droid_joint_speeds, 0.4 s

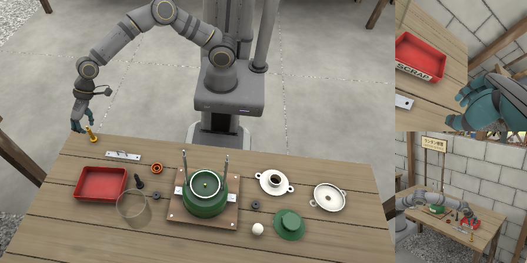R joints 90 49 45 77 -14 34 -33, 398 -453 133, 0 0 -100, 92 -38 0, 26, tips 13 20 105, 17 59 106, 3 58 106. Torso joints 475. Base. Camera 907 44 868, -59 -11 -80, -15 99 -2

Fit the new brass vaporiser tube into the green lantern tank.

[0.06, 0.06, -0.08, -0.01, 0.01, -0.09, 0.00, 0.68, 0.000, 0.000, 0.000, 0.000, 0.000, 0.000, 0.000, 0.000, 0.000, 0.000, 0.000, 0.000, 0.000]
